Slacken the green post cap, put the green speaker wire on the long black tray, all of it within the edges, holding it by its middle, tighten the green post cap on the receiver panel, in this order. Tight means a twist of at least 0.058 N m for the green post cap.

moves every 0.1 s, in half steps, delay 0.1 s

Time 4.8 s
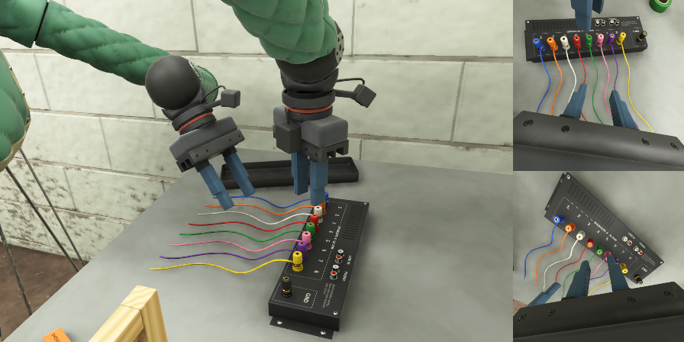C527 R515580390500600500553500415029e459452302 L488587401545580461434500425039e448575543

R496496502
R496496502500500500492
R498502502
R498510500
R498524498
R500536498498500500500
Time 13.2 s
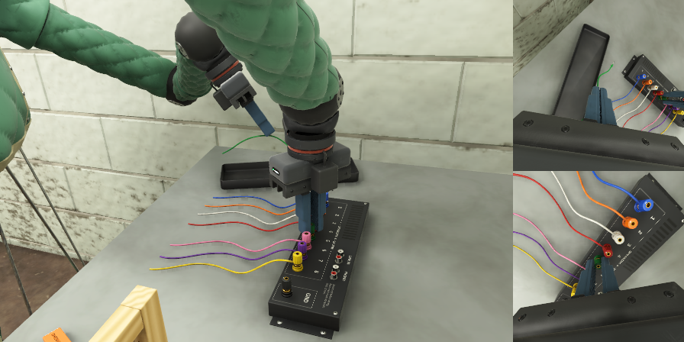C527 R515594390501600499588500547012e465462302 L505577449553585496520483403000e436581560

L531508536496474504500
L518504523498482502500
L507498510
hold
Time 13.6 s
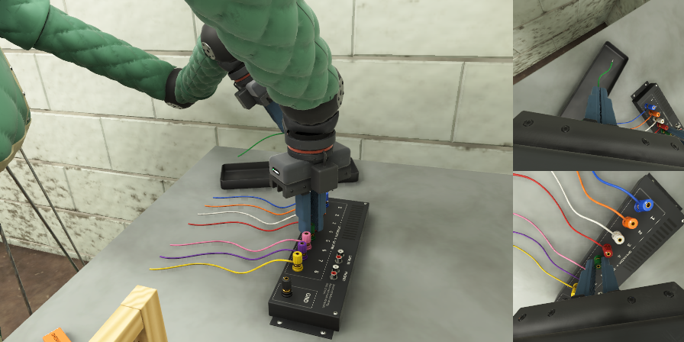C527 R515594390501600500588500547012e465463302 L511579456550586502536481409000e436582559

R496496504 L498496502
hold
hold
hold
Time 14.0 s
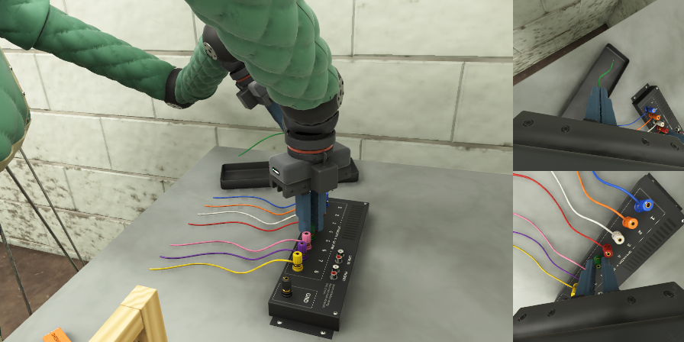C527 R515594390501600500588500547012e465462302 L512579456551586502536481409000e436582559

hold
hold
hold
L498498500
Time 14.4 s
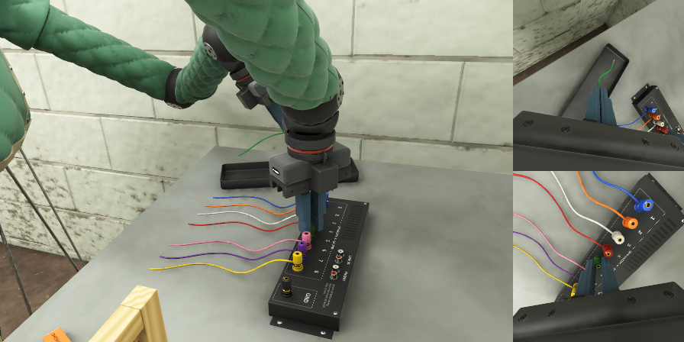C527 R515594390501600500588500547012e465462302 L512579456551586502536481409000e436582559

L500502496
L499508490
L499520484500498500500
L499532484
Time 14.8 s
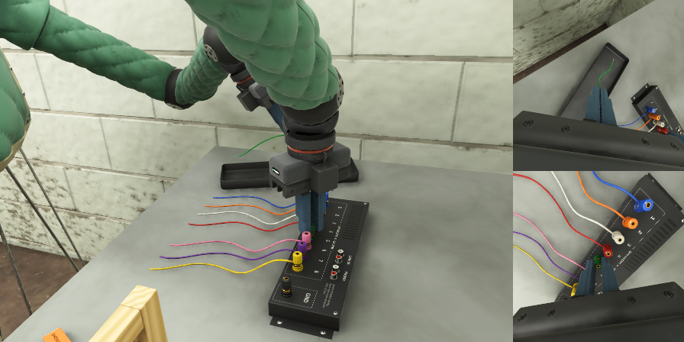C527 R515594390501600499588500547012e465462302 L512581454551586503536481409000e436583558

L497544488
L494552496
L492552501e482520503
L494548500e484516503
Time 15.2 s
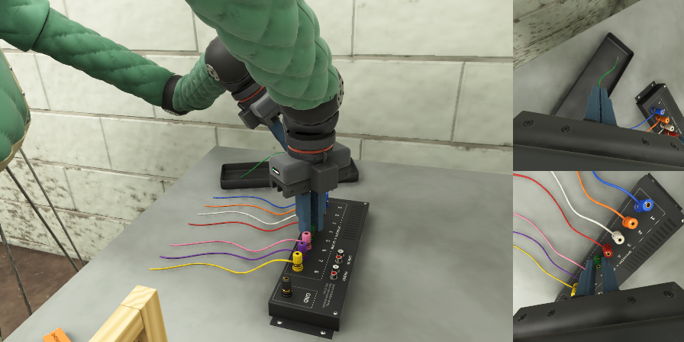C527 R515594390501600499588500547012e465462302 L512591452550586503537482409000e432588557

L496540500e486516501
L496532500e488514499
L498520502
L498510502
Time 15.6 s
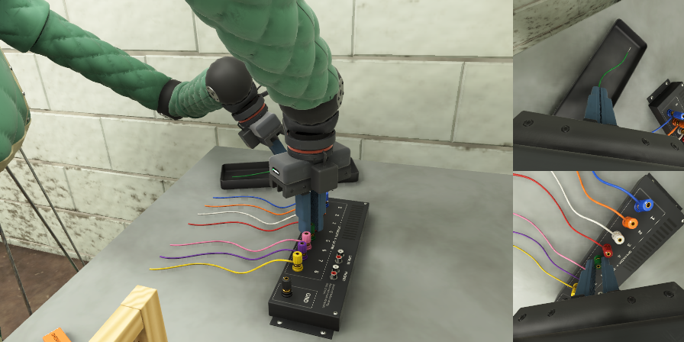C527 R515594390501600499588500547012e465462302 L511599452551586503537482409000e430590558

hold
hold
L498498500
hold
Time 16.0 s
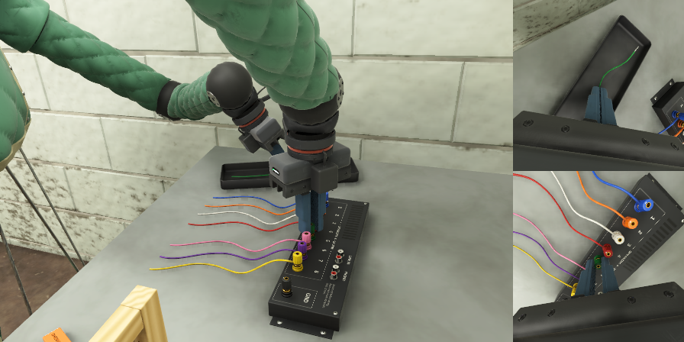C527 R515594390501600499588500547012e465462302 L511600452551586503537482409000e429590558

hold
L496496502500500500513
hold
hold
